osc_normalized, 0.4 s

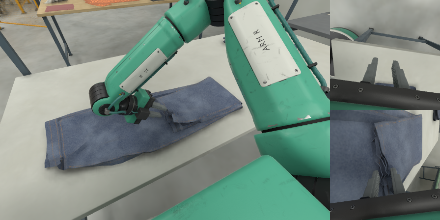R 474 -184 842, 1 -80 -60, 1 -60 80, 24. L 448 371 934, 5 0 -100, 100 1 5, 30. Base. Head -26 46. Camera 127 -33 1240, 63 -30 -72, -43 -90 0

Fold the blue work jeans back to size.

[0.009, 0.215, 0.079, 0.162, 0.008, -0.001, 0.47, 0.000, 0.000, 0.000, 0.000, 0.000, 0.000, 0.46, 0.000, 0.000, 0.000, 0.000, 0.000]
